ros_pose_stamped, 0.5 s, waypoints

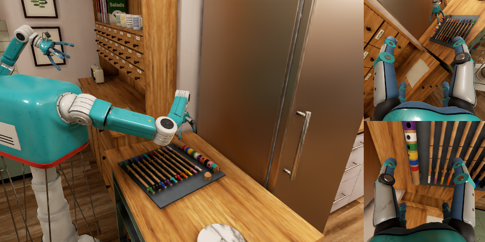R 513 -473 1020, 22 10 -97, -30 95 3, 126, tips 0 -73 123, 72 0 123, 0 72 123, -72 0 123. L 360 146 1385, 43 -72 -55, -80 -59 14, 126, tips 0 73 123, 73 0 123, 0 -73 123, -73 0 123. Base. Camera -630 -966 1628, 84 36 -41, 40 -91 2
right_pose: {position: {x: 0.5134, y: -0.4734, z: 1.0200}, orientation: {x: -0.150, y: 0.981, z: 0.032, w: 0.115}}
right_gripper: {position: 0.1261}
right_thumb: {thumb_x: 0.0000, thumb_y: -0.0726, thumb_z: 0.1232}
right_index: {index_x: 0.0724, index_y: 0.0000, index_z: 0.1233}
right_middle: {middle_x: 0.0000, middle_y: 0.0724, middle_z: 0.1233}
right_ring: {ring_x: -0.0724, ring_y: 0.0000, ring_z: 0.1233}
left_pose: {position: {x: 0.3601, y: 0.1457, z: 1.3846}, orientation: {x: 0.800, y: -0.366, z: 0.393, w: 0.269}}
left_gripper: {position: 0.1261}
left_thumb: {thumb_x: 0.0000, thumb_y: 0.0727, thumb_z: 0.1231}
left_index: {index_x: 0.0728, index_y: 0.0000, index_z: 0.1231}
left_middle: {middle_x: 0.0000, middle_y: -0.0728, middle_z: 0.1231}
left_ring: {ring_x: -0.0728, ring_y: 0.0000, ring_z: 0.1231}
base: {forward: 0.0000, left: 0.0000, turn_left: 0.000}

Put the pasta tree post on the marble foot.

right_pose: {position: {x: 0.5255, y: -0.4790, z: 1.0067}, orientation: {x: -0.150, y: 0.981, z: 0.032, w: 0.115}}
right_gripper: {position: 0.1041}
right_thumb: {thumb_x: 0.0000, thumb_y: -0.0580, thumb_z: 0.1226}
right_index: {index_x: 0.0578, index_y: 0.0000, index_z: 0.1227}
right_middle: {middle_x: 0.0000, middle_y: 0.0568, middle_z: 0.1227}
right_ring: {ring_x: -0.0578, ring_y: 0.0000, ring_z: 0.1227}
left_pose: {position: {x: 0.3602, y: 0.1457, z: 1.3845}, orientation: {x: 0.800, y: -0.366, z: 0.394, w: 0.268}}
base: {forward: 0.0003, left: 0.0000, turn_left: 0.000}
